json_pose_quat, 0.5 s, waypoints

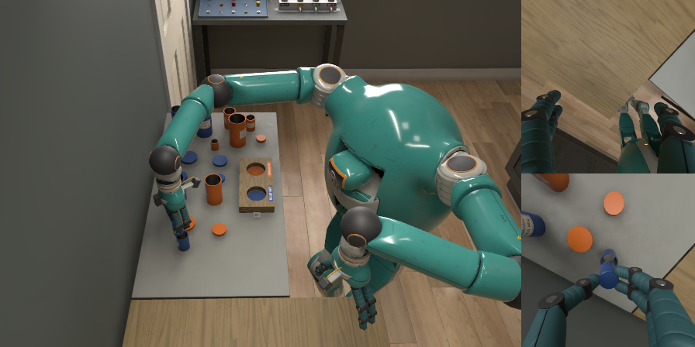R 577 -215 118, -1 0 -100, -1 100 0, 18, tips 0 -19 145, 12 17 146, -12 16 146. L 420 255 229, 0 0 -100, 0 -100 0, 126, tips 0 75 145, 12 -74 147, -12 -74 147. Base. Camera 877 561 1119, -42 -56 -71, -81 59 1
{"right": {"position": [0.577, -0.215, 0.118], "rotation": [0.003, 0.005, -1.000, 0.002], "gripper": 0.018, "thumb": [0.000, -0.019, 0.145], "index": [0.012, 0.017, 0.146], "middle": [-0.012, 0.016, 0.146]}, "left": {"position": [0.420, 0.255, 0.229], "rotation": [0.001, -1.000, 0.000, 0.000], "gripper": 0.126, "thumb": [0.000, 0.075, 0.145], "index": [0.012, -0.074, 0.147], "middle": [-0.012, -0.074, 0.147]}, "base": [0.000, 0.000, 0.000]}

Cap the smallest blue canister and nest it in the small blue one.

{"right": {"position": [0.568, -0.213, 0.103], "rotation": [0.004, 0.000, -1.000, 0.001], "gripper": 0.002, "thumb": [0.000, -0.005, 0.140], "index": [0.012, 0.005, 0.142], "middle": [-0.012, 0.005, 0.142]}, "left": {"position": [0.420, 0.255, 0.228]}}
